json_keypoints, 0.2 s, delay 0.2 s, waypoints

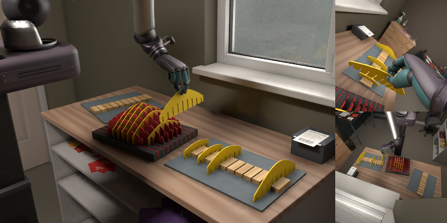R 522 -72 242, 2 -17 -99, 12 -98 17, 0, tips 15 41 124, 24 54 125, 6 54 125, -10 42 56, -22 42 51. Base. Camera -290 -931 632, 61 70 -37, 74 -67 -4
{"arm": {"points": [519.4, -51.9, 359.8, 520.6, -62.4, 239.8, 523.0, -82.0, 243.2], "thumb": [15.0, 40.7, 123.7], "index": [23.7, 54.1, 124.6], "middle": [5.6, 54.1, 124.9], "ring": [-10.3, 42.1, 56.3], "little": [-21.8, 41.7, 50.7]}, "base": [0.0, 0.0, 0.000]}

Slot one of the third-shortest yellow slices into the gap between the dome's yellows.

{"arm": {"points": [509.0, 57.4, 349.8, 510.5, 46.7, 229.9, 512.7, 26.7, 233.5], "thumb": [16.1, 52.9, 119.4], "index": [22.3, 48.7, 123.2], "middle": [5.3, 48.4, 122.3], "ring": [-10.5, 42.3, 56.0], "little": [-21.4, 41.7, 50.6]}, "base": [0.0, 0.5, 0.000]}
